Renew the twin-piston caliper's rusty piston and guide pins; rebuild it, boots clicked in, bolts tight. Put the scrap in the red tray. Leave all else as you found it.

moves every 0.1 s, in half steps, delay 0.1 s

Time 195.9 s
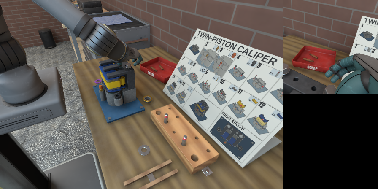C538 R484571389473579556590499544044t513511605i521567605m505568606e413489356

R484544535
R484544535
R486540531e513508489
R491528522
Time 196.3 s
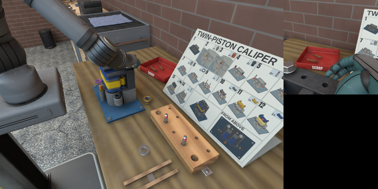C538 R482577394473576559590500543044t512511605i521567605m505568606e416490355

R493516512
hold
Rt501500500
hold
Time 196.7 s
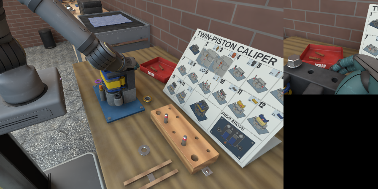C538 R481580396473576558590500543044t512511605i521567605m505568606e416491354

hold
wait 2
Re493506505
Rt502500500e488512510
R502498501e482518513
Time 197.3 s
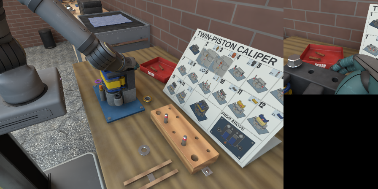C538 R481580396473576558590500543044t512511604i521567605m505568606e416491355

Rt502499500e477522517
Re475526518
Re471532521
Re467536523
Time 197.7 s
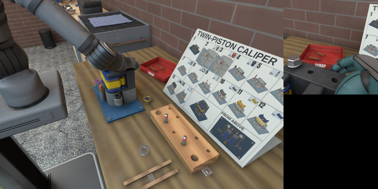C538 R481580396473576558590500543044t512511604i521567605m505568606e412495357

R499498502e466542525
Re466544525
Rt502500500e467546523
Re470548523
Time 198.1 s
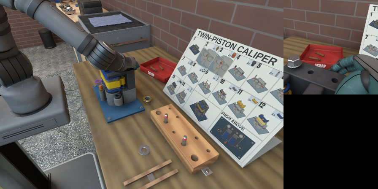C538 R481580396473576558590499543044t512511604i521567605m505568606e407501361

Re470550523
Re471552521
Re473552522
R500500500e476550519
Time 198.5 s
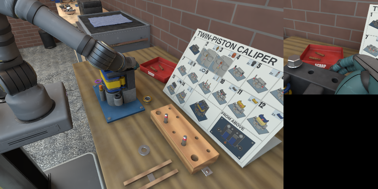C538 R481580396473576558590499543044t512511604i521567605m505568606e403509364

Re480546517
Re482540513
Re485534510
Re489528508
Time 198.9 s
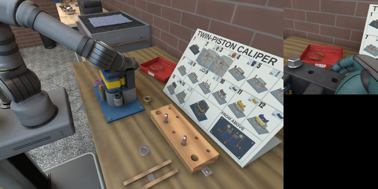C538 R481580396473576558590499543044t512511604i521567605m505568606e400515366

R499502502
hold
Rt503499500
hold
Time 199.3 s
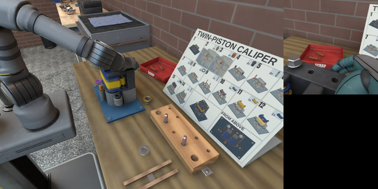C538 R481580396473576558590500543043t513511604i521567605m505568606e399517367

hold
Rt501504500i499496500m501495499
Rt500505500i499495500
Rm500495500
Rt500504500i500495500m500495500
R502500501t501504500i500495500m500495500
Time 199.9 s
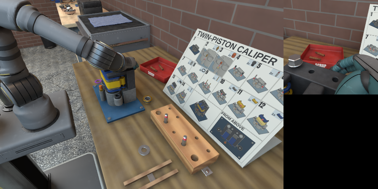C538 R481580396473576558590500543035t512515604i520563605m505563605e399517367

Rt501504500m500495500
Rt501504500i500501500m500501500
Rt501504500m500501500
Rt502507499i500495499m500495498
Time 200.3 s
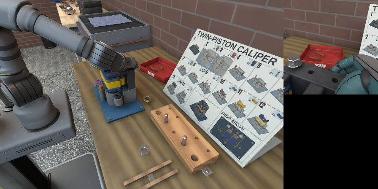C538 R481580396473576558590499543031t511518604i520562605m506562606e399517367

Rt503519495i499487497m499487496
Rt504530489i498481495m499481493
Rt504532487i498482495m499482493
R500498500t504532487i498482495m499482493
R500492500503500504500
R502486501503500506500t503524492i498486496m500486495
R502478501507500508500t504523492
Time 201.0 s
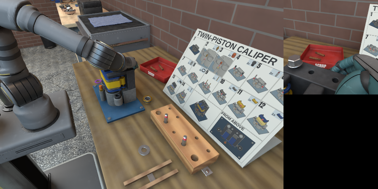C538 R481580396472576559590500543027t510520604i520559605m505559605e400518367

R504466500507500508500t505527490i498485496m500485494
R504450500507500508500t506531488i499484495m499484494
R507440499505500507500t507534486i499483495m499483493
R506440501505500507500
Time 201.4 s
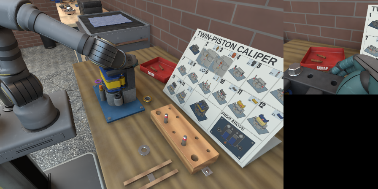C538 R481575397468572561590503543027t505519604i520558605m504559605e400518366

R506444501t510533487
R504458502
R502476501
R503482495
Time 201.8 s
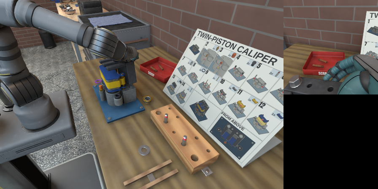C538 R482569397467571563590504543026t501519603i521557605m505558605e400518367

hold
R502488496t514536486i497483494m500478491
hold
R501494498502500501500
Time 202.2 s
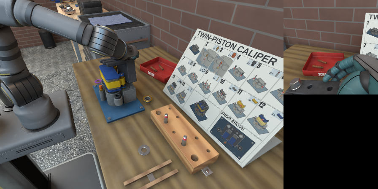C538 R482568397467571563590504543025t501520603i520555605m506559606e400518367

R500496496506500501500
R500498496510500503500
R499500493513500505500
R501502494515502506500
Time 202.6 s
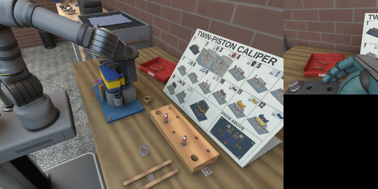C538 R482568397467568565590503543024t500520603i520554605m506559606e400518366

R500502491517502507500
R500502491518502505500
R499502493518502505500
R499504493518502505500
